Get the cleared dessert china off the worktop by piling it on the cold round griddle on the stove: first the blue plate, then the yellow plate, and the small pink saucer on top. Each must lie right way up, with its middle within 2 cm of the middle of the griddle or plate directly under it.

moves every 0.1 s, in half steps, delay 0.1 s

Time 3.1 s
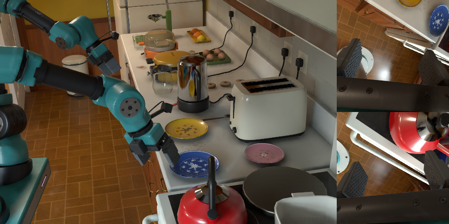C526 R484661496537593508579473445094 L438647636554583487540461417094

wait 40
R500500502500500500460
R502504514506494495460
R501508526511488489460
R500512538514482484460
R501514548516480480460
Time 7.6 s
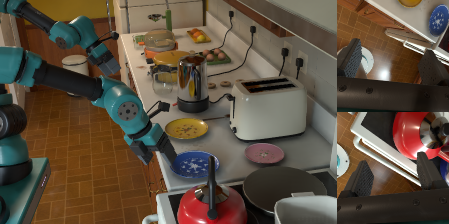C526 R484662500541590515581472448068 L438647636554583487540461417094

R502516554515480476467
R501518558515482474500
R501520560513484472500
R503522562509484471500
R502522556503488473500
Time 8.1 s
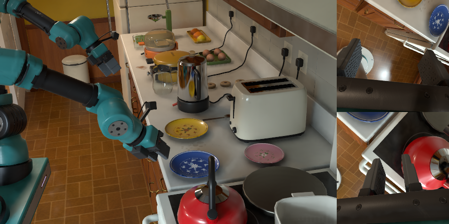C526 R484667516556575535581459458030 L438647636554583487540461417094

R502522550502492478500
R499520548502494480500
R501520546498496480500
R501520542494498481500
R501522540492500483500
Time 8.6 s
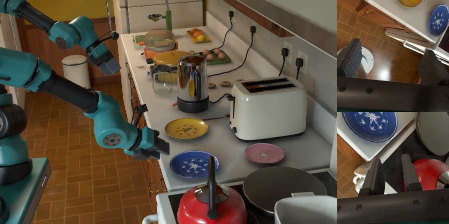C526 R485673529568562539573443463030 L438647636554583487540461417094

R501522540490502485500
R501530548484502482500
R501536560477502478500
R501540558474504481500
R500540552472506483500
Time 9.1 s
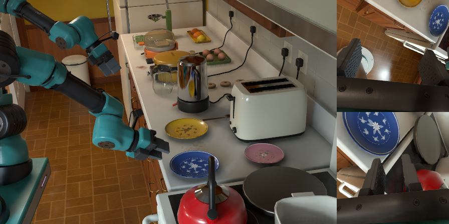C526 R485681542579554529561425472030 L438647636554583487540461417094

R500538550470508485500
R499536548468508487500
R501534542469508489500
R500534538471510491500
R499526530477508495500
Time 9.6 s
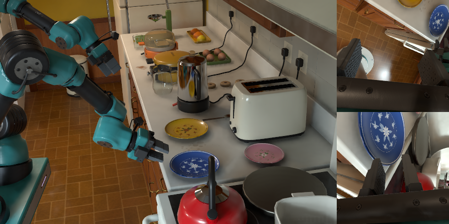C526 R485691556588548506548413494030 L438647636554583487540461417094

R498518522482506498500
R499508510
hold
R500500500500500500500
hold
R500500500
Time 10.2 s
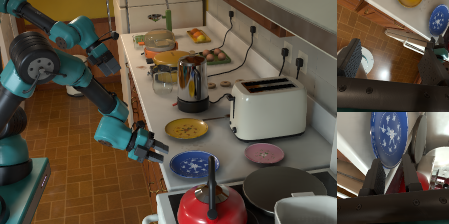C526 R485694559588547500547412500030 L438647636554583487540461417094

hold
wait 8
R506518501
R510536503
R515542504
R519538504
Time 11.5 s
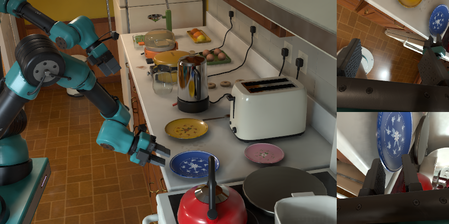C526 R487699559588547500547412500030 L438647636554583487540461417094

R523526503
R524514501
R522504502
R522504500
R518504500
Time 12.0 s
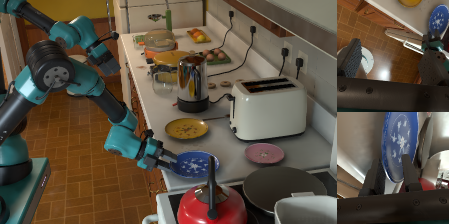C526 R492703560588547500547412500030 L438647636554583487540461417094

R510502499500500500471
hold
R504502500
hold
hold
